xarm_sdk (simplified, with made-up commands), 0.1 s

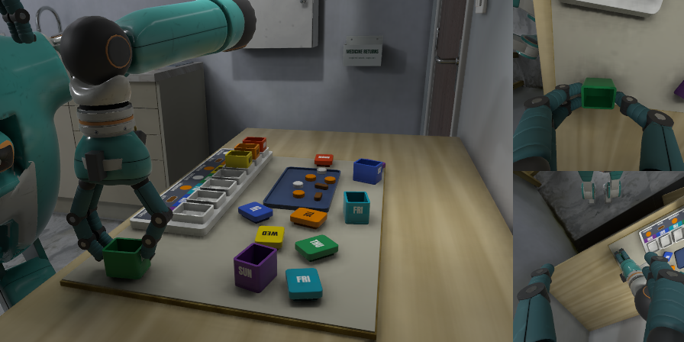R 371 -36 307, 0 0 -100, 0 100 0, 126, tips 0 -75 146, 12 74 147, -12 74 147. L 474 72 49, 0 0 -100, 86 52 0, 41, tips 0 29 145, 12 -29 146, -12 -29 146. Base. Camera 923 -162 310, -65 69 -33, 73 68 -3
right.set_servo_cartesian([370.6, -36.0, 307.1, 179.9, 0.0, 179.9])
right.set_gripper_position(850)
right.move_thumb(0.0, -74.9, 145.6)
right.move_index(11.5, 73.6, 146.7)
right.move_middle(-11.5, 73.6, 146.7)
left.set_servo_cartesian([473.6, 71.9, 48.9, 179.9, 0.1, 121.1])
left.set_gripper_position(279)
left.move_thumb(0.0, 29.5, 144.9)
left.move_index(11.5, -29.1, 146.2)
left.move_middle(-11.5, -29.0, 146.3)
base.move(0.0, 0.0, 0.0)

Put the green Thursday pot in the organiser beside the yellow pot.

right.set_servo_cartesian([370.4, -36.0, 307.3, 179.9, 0.0, 179.9])
left.set_servo_cartesian([467.5, 86.8, 73.9, 179.8, 0.1, 121.1])
left.set_gripper_position(180)
left.move_thumb(0.0, 11.7, 140.0)
left.move_index(11.5, -16.1, 142.8)
left.move_middle(-11.5, -15.0, 143.3)
base.move(0.1, 0.0, 0.0)
